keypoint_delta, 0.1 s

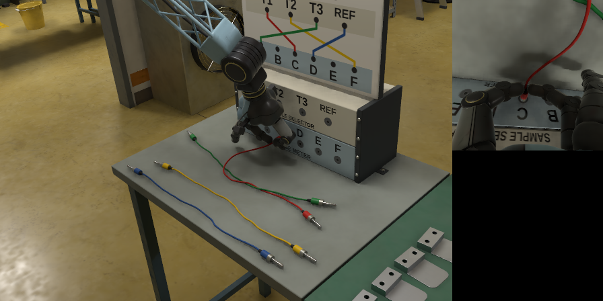R 54 695 1156, 21 95 23, -74 -1 67, 5, tips 0 -19 158, 30 108 169, 0 10 159, -30 108 169. Camera 735, -5 52 85, 99 10 0

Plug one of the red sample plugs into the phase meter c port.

R487487494513501490480500514t500493499i500516488m500514501r500517488
